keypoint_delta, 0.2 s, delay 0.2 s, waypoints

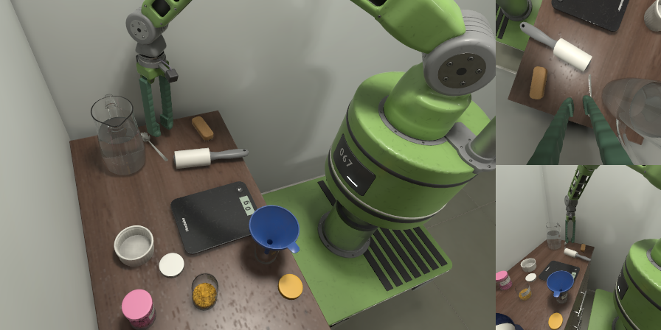R -183 776 749, 1 100 -7, -63 -4 -78, 25. Camera 836, 8 78 62, 99 -11 0

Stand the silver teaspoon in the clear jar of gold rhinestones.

R476502494422495497474497527
